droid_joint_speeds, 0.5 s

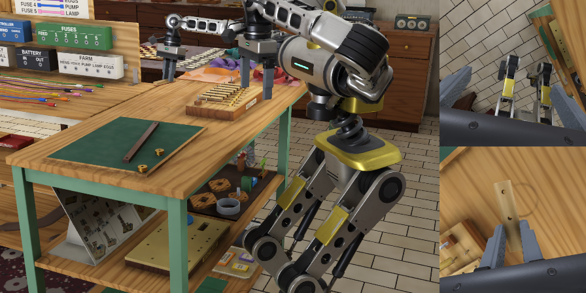R joints 82 100 -76 73 -82 90 -51, 301 -650 883, 18 8 -98, 42 -91 0, 21. L joints 125 46 -89 114 123 -103 72, 333 161 1040, 0 0 -100, 0 -100 0, 110. Torso joints 292. Base. Camera 906 1311 1371, -36 -86 -35, -92 38 1

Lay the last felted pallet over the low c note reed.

[0.02, 0.71, -0.12, 1.19, -0.14, -0.25, 1.88, 1.00, -0.01, 0.00, -0.01, 0.01, -0.01, 0.01, 0.00, 0.00, 0.006, 0.000, 0.000, 0.000]
